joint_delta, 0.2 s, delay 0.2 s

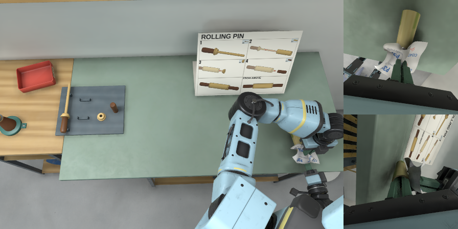R joints 15 1 -36 96 26 -18 37, 451 80 41, 71 68 -19, -21 46 86, 7. L joints 89 27 -91 89 87 -78 -76, 462 88 72, -13 -14 -98, 68 -73 1, 4. Torso joints 490. Base. Camera -76 362 1097, 29 23 -93, 63 -78 0

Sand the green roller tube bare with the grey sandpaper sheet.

R502500497503482497487515 L488502517338522493334503 B500500500
